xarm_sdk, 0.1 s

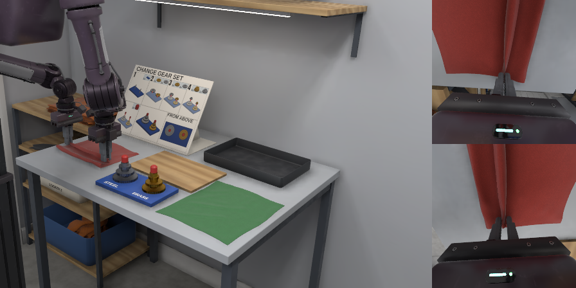R 349 -41 23, 0 0 -100, 99 -14 0, 11. L 386 182 23, 0 0 -100, -99 14 0, 2. Base. Camera -799 -1114 674, 82 45 -36, 50 -87 5
right.set_servo_cartesian([348.9, -41.4, 22.6, 179.9, 0.2, 82.1])
right.set_gripper_position(87)
left.set_servo_cartesian([385.6, 181.6, 23.4, -179.8, 0.0, -97.8])
left.set_gripper_position(17)
base.move(0.0, 0.0, 0.0)

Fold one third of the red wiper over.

right.set_servo_cartesian([348.8, -41.4, 22.8, 179.9, 0.2, 82.2])
right.set_gripper_position(246)
left.set_servo_cartesian([385.6, 181.6, 23.3, -179.8, 0.1, -97.8])
left.set_gripper_position(249)
base.move(0.0, -0.1, 0.0)
